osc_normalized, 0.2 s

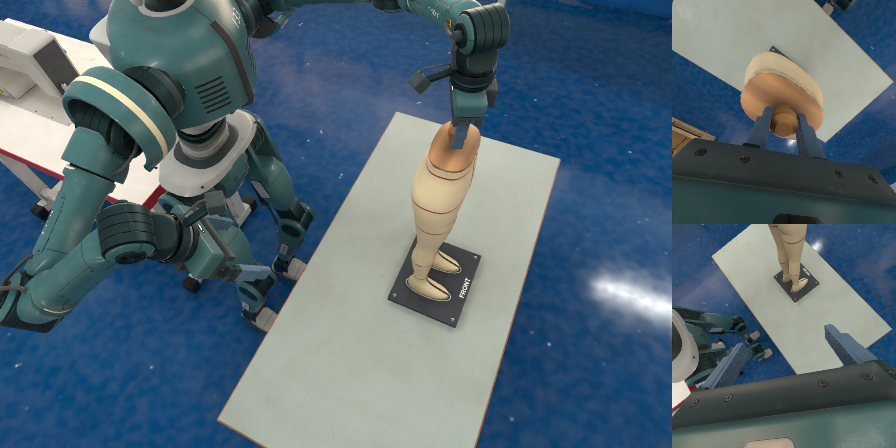R 332 -296 563, 24 52 -82, 90 -43 0, 108. L 569 65 578, 0 0 -100, -38 93 0, 33. Base. Camera 662 -525 1175, -29 46 -84, 89 45 -6

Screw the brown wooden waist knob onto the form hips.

[0.000, 0.000, 0.000, 0.000, 0.000, 0.000, -0.96, 0.000, 0.000, 0.000, -0.003, 0.003, -0.579, 0.99, 0.000, 0.000, 0.000]
